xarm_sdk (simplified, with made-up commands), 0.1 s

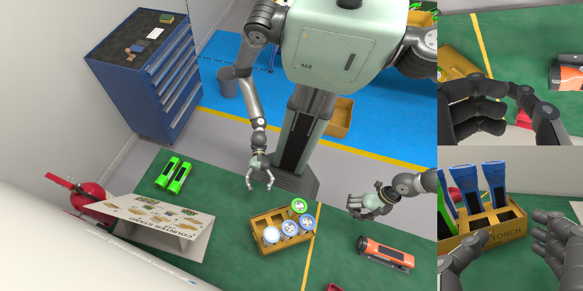R 423 -74 919, 90 38 -20, 39 -92 1, 52, tips 0 -36 145, 23 34 147, 0 34 147, -23 34 146. L 381 303 945, 25 -21 -94, 12 98 -19, 0, tips 0 1 145, 23 -11 109, 0 -11 108, -23 -10 108. Base. Camera 808 4 1872, -45 -30 -84, -45 89 -8
right.set_servo_cartesian([423.0, -74.3, 919.1, 177.0, -78.5, 25.8])
right.set_gripper_position(349)
right.move_thumb(0.0, -35.6, 144.6)
right.move_index(23.0, 34.3, 146.8)
right.move_middle(0.0, 34.0, 146.7)
right.move_ring(-23.0, 34.2, 146.3)
left.set_servo_cartesian([380.7, 302.8, 945.2, -168.9, 15.8, 176.2])
left.set_gripper_position(0)
left.move_thumb(0.0, 0.6, 145.1)
left.move_index(23.0, -11.3, 108.6)
left.move_middle(0.0, -11.4, 108.3)
left.move_ring(-23.0, -10.5, 107.9)
base.move(0.0, 0.0, 0.0)

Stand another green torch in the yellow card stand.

right.set_servo_cartesian([438.1, -134.7, 923.0, 170.6, -68.5, 22.2])
right.set_gripper_position(354)
right.move_thumb(0.0, -35.9, 144.6)
right.move_index(23.0, 34.9, 146.7)
right.move_middle(0.0, 35.1, 146.7)
right.move_ring(-23.0, 34.3, 146.2)
left.set_servo_cartesian([381.0, 302.7, 945.1, -168.9, 15.8, 176.2])
left.set_gripper_position(2)
left.move_thumb(0.0, 0.1, 145.5)
left.move_index(23.0, -11.4, 108.1)
left.move_ring(-23.0, -10.6, 108.1)
